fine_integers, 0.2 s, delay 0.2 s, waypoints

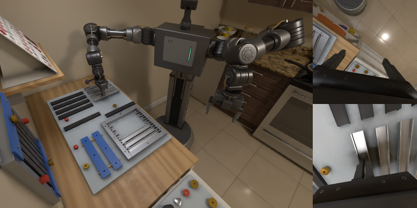R 427 -448 893, 0 0 -100, -42 -91 0, 4. L 518 344 1119, 0 0 -100, 0 100 0, 110. Base. Camera 1106 262 1621, -69 -28 -66, -41 91 4
42679,-44782,89292,30669,-6804,-7,444,51784,34447,111906,1,-31402,-5,11000,0,0,0

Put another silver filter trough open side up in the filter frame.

45573,-39070,93292,30720,-6813,8,900,51733,34564,111826,1,-31410,3,11000,18,0,4
